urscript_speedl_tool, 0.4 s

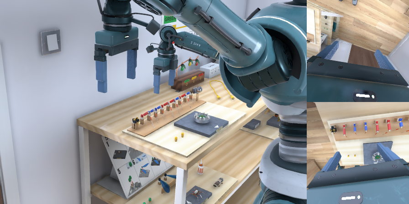R 59 470 1343, -2 100 -2, 49 2 87, 110. L -75 275 819, 0 100 0, -48 0 -88, 110. Base. Camera 647, 1 37 93, 100 -3 0

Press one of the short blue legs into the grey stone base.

speedl(in_tool([-0.008, 0.034, 0.020, -0.03, -0.01, 0.31]), a=5) # right
rq_move(0) # right
speedl(in_tool([0.000, 0.000, 0.000, 0.00, 0.00, 0.00]), a=5) # left
rq_move(0) # left
set_base([0.000, 0.000, 0.000])
